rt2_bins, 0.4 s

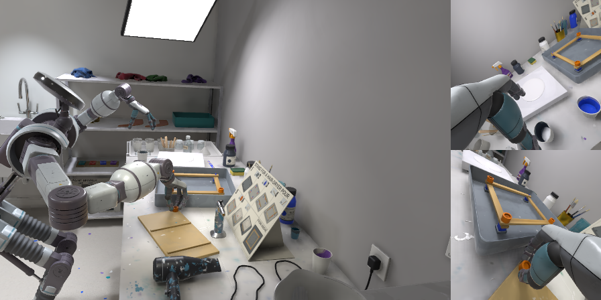R 676 -276 837, 0 0 -100, 82 57 0, 19, tips 22 36 153, 30 75 155, 6 76 154. L 564 463 1046, 0 1 -100, -99 17 0, 119, tips 21 14 152, 30 -130 154, 6 -130 154. Base. Camera 422 -1787 1560, 29 92 -27, 96 -28 8

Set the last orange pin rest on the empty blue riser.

0 133 135 165 128 128 128 247 128 130 128 129 127 127 128 126 128 128 128 128 128 128 128 0 128 128 128 128 128 128 128 128 128 128 128 128
